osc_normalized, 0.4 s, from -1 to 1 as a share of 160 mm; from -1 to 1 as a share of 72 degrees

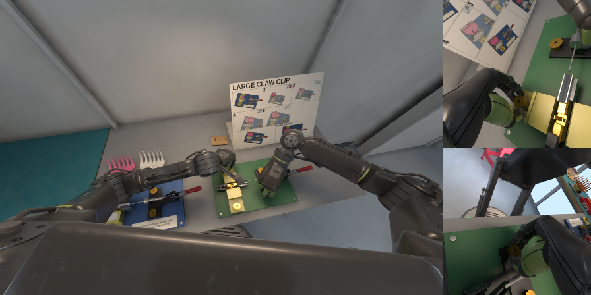R 298 -163 34, -1 0 -100, -89 46 1, 17, tips 14 30 124, 24 62 125, 5 62 125, -10 41 62, -21 39 56. L 373 6 33, 0 0 -100, -89 46 0, 16, tips 16 -33 124, 24 -65 125, 5 -63 124, -10 -40 62, -21 -39 56. Base. Head 5 56. Camera 93 5 611, 55 5 -83, 9 -100 0

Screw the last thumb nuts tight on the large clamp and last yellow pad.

[-0.008, -0.004, 0.000, -0.001, 0.002, -0.246, 0.97, 0.000, 0.000, 0.000, -0.005, -0.009, -0.006, 0.000, 0.000, 0.000, 0.001, 0.002, -0.024, -0.003, 0.004, -0.018, 0.010, 0.001, 0.000, 0.002, 0.000, -0.258, 0.97, 0.000, 0.000, 0.000, -0.002, 0.007, -0.003, 0.000, 0.000, 0.000, 0.001, -0.002, -0.018, -0.003, -0.002, -0.013, 0.000, 0.000, 0.000, 0.000, 0.000]
